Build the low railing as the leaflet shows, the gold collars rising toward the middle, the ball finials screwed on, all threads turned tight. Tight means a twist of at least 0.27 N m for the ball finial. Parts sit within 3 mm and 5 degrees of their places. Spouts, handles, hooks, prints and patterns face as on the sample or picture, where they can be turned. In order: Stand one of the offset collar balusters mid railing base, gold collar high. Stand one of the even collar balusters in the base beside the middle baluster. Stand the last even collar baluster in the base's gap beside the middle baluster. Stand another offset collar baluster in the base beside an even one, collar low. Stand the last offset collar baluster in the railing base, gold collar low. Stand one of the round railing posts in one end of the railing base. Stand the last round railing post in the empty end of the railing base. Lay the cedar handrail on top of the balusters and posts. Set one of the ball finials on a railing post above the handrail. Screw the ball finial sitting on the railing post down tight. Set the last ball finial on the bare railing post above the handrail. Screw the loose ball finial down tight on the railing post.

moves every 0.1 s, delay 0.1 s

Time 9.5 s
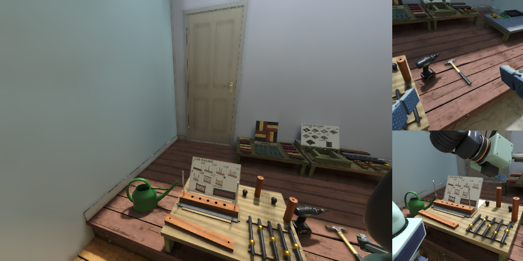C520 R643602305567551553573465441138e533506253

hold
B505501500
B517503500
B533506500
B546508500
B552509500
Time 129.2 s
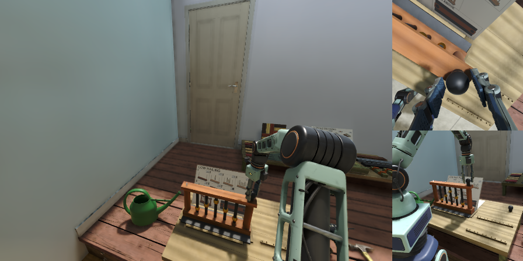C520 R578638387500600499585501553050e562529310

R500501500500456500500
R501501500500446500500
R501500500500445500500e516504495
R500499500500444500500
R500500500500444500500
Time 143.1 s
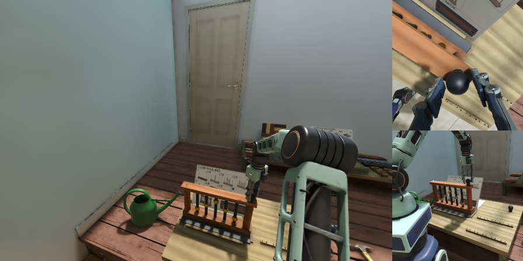C520 R578638387500600500581500559050e563529310

R500501500500445500500e516505496
R500500500500445500500
R500499500500444500500
R500500500500446500500e516506496
R500500500500445500500
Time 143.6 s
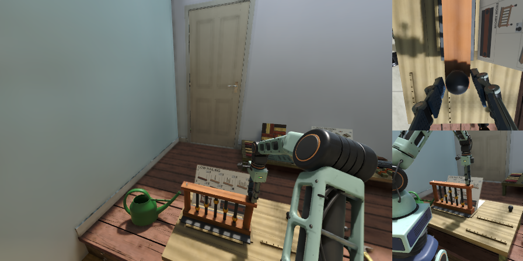C520 R578638387500600500494500600050e570531308

R501500500500444500500
R499500500500444500500e516509497
R499500500500445500500
R500501500500444500500
R501500500500444500500e516510497
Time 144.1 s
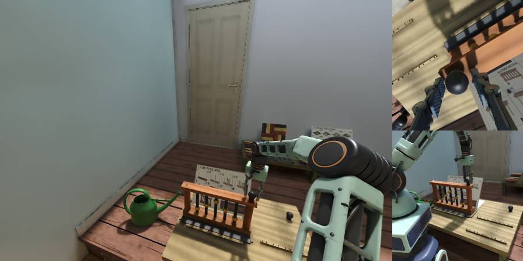C520 R578638387500600500411500546050e579535306

R500500500500446500500
R500500500500444500500
R500501500500445500500e516513498
R500500500500445500500
R500500500500444500500
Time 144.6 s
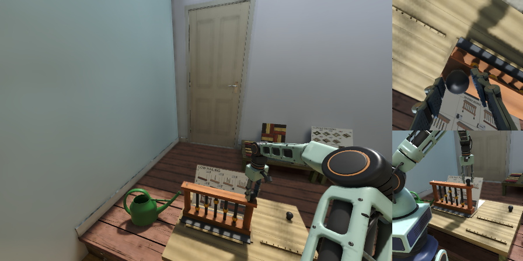C520 R578638387500600500422500438050e589542304

R500500500500445500500e514514499
R500501500500445500500
R501501500500445500500e513515499
R500500500500446500500
R500500500500444500500e511515499
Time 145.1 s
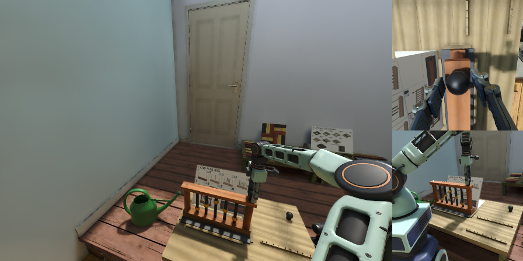C520 R578638387500600500503500400050e594548303

R499500500500444500500
R500500500500456500500
R500500500500479500500
hold
hold
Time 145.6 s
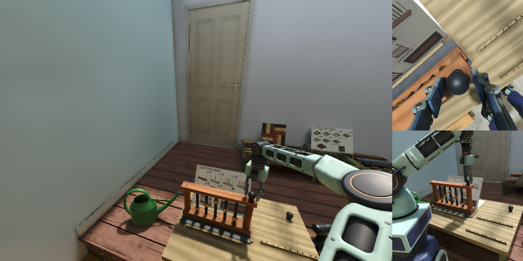C520 R578638387500600500575500434050e598554303

R500500500500501500460
R500500500500500500460
R500500500500500500460
R500500500500500500460
R500500500500500500490
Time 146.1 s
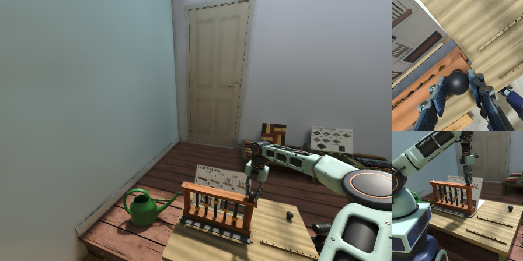C520 R578638387500600500575500434038e598554303

R500500500500500500490
R500500500500500500490
hold
R500500500500513500500e500499500
R500500500500535500500
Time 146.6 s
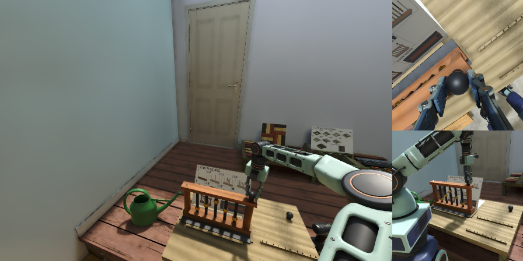C520 R578638387500600500574500432037e598554303

R500500500500550500500e492488500
R500500500500554500500
R499500500500556500500
R499500501500555500500e489487501
R499500501500556500500
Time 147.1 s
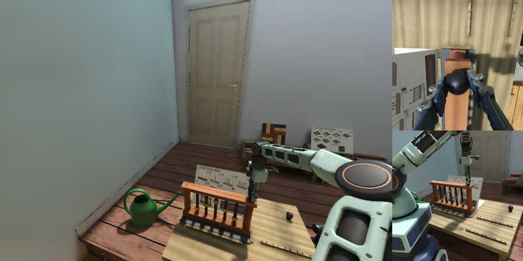C520 R578638387500600500489500401037e594548303

R500500501500556500500
R500500501500555500500e486488503
R500500501500555500500
R500500501500556500500e486490504
R500500501499556500500
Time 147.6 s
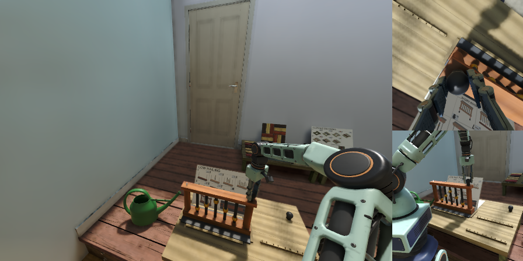C520 R578638387500600500408500460037e587540304

R500500501499555500500
R500500501500556500500e485491504
R500500501500555500500
R500500501500556500500
R500500501500555500500e486493504
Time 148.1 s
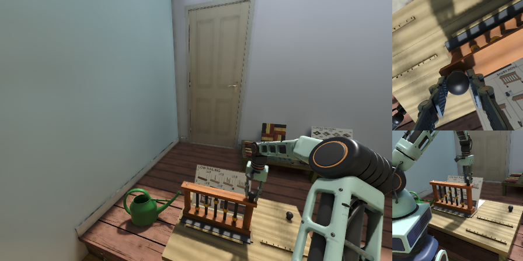C520 R578638387500600500419500559037e578535306

R501500501500555500500
R501500501500555500500
R501500501500556500500
R501500501500555500500e487495504
R501500501500554500500
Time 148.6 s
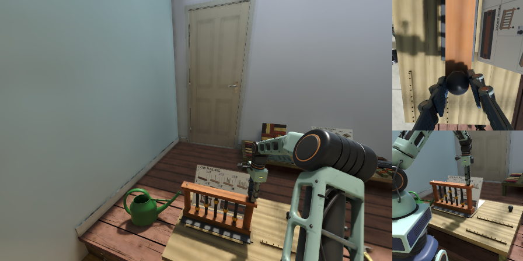C520 R578638387500600500510500600037e570531308

R501500501500556500500
R501500500500555500500e487497504
R501500500500543500500
R501500500500521500500
hold
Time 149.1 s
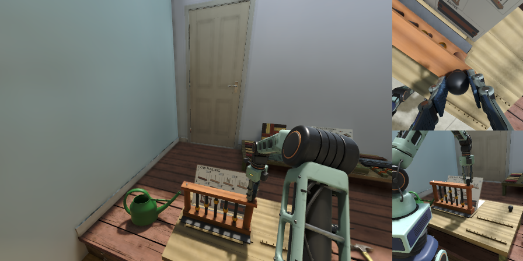C520 R578639387499600500583500556037e563529310

hold
R500500500499502500520
hold
hold
hold
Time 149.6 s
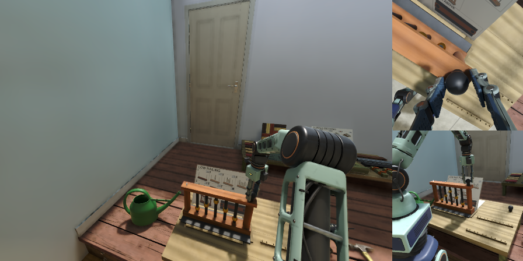C520 R578638387499600499585501553054e563529310

R500499500
R500491500
R501481500500499499500
R503474498500495498500
R506474497500491498500
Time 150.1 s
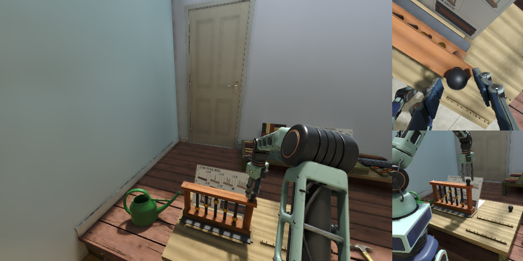C520 R578633387500600499584500554057e562528309

R513483496499487497500
R520493495498483496500
R523502494498482496500e510501497
R524506495499482496503e512502497
R526509496499482496500
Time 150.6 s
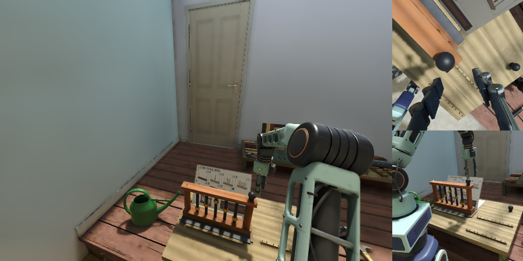C520 R587628385507600499566497575057e563526306

R527512497498482496500
R527515500499482495500
R528518502499482495500
R528520503499482496500
R528523505500482496500
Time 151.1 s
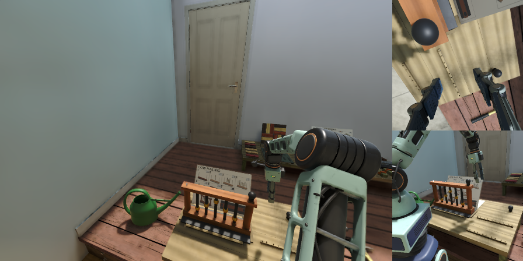C520 R602636384515599500536495593060e569530307

R528525508501482495500
R528526510501482495500
R527527511501483496500e518519506
R528529511501482495500e519521506
R527529512501482495500
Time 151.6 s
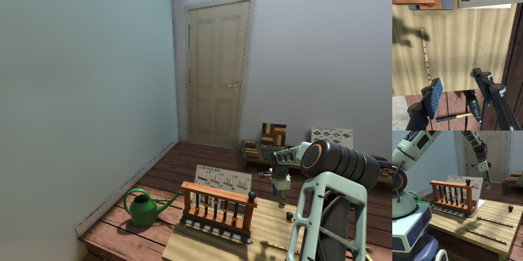C520 R617650389521598507502493600060e577538311

R527529512501482495500
R528529511501482495500
R528527510502483495500
R527526510502483495500
R527526509501482494500
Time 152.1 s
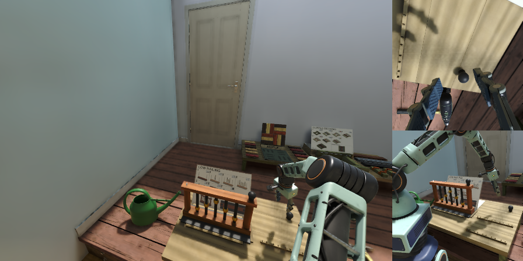C520 R632665395526595516468493595060e587551314

R527527508501482494500
R527526507502482494500
R526525506502483494500
R524524506501483495500
R521523505501485495500
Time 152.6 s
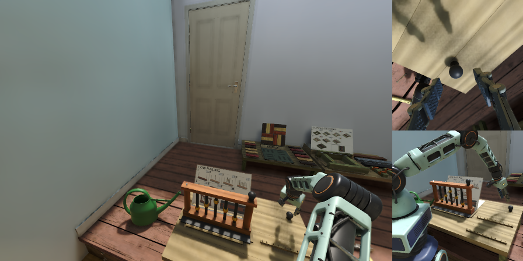C520 R646679399528592527438496579060e596565314

R518521504501487496500e515525493
R511516504501490497500e512521495
R508512503500494498500
R503506503500497499500
hold
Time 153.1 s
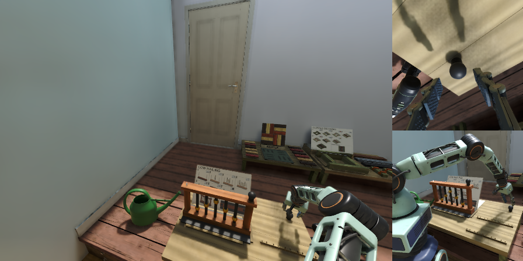C520 R654689401527591533424499565060e603577312

hold
hold
R503509503
R506519507
R507526509
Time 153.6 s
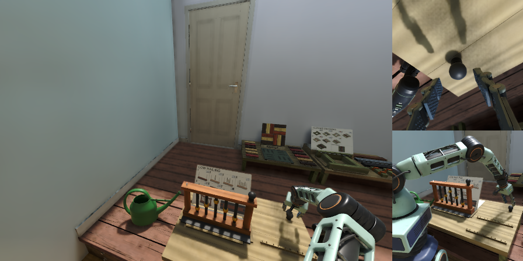C520 R655691403527590533424499565060e603580312

R507526509
R506522508
R505516506
R503508503
R501502501
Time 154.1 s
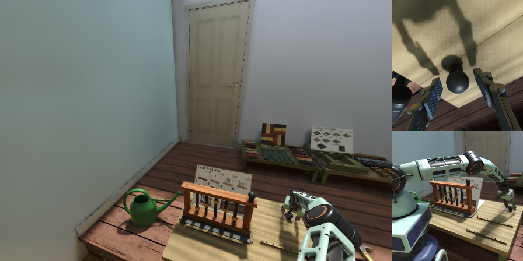C520 R658703406527591533424499565060e602596316

hold
R500500500500500499460
R500500500500500500460
R500500500500500500460
R501500499500500500460
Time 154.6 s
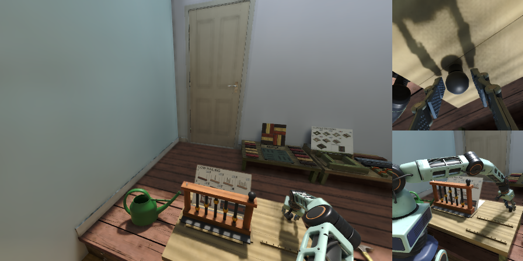C520 R658703407527590533424499565046e601597317

R500500500500500500461
hold
hold
hold
R499499500
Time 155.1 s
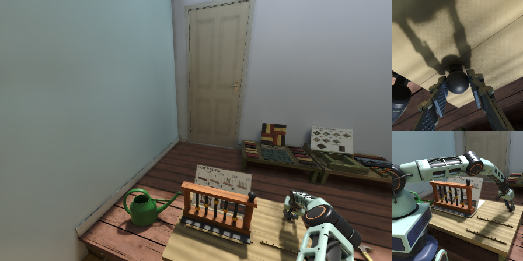C520 R658703407528590533424500565037e601597317

R498490499
R494479498500499500500
R483468501498497501500
R470464504496495503500
R461464508494494503500e493469502
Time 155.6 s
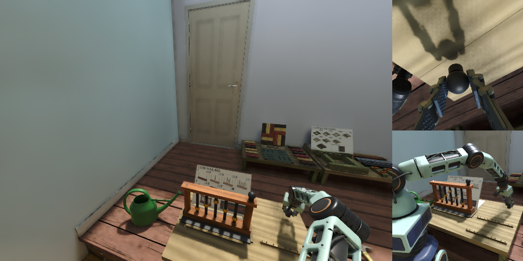C520 R651691407525592532421500562037e601583315

R458466510494494503500
R456467511494494503500
R454468510495494502500
R452470510495494502500
R453471509495494502500
